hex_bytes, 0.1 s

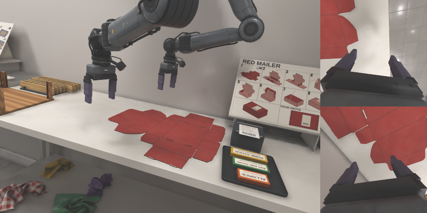R 61 235 1087, 0 100 0, -63 0 -78, 94. L -198 235 762, 0 100 0, -62 0 -78, 94. Base. Camera 398, 3 31 95, 99 -11 0

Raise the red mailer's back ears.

800800800800800800000800800800800800800000741805757
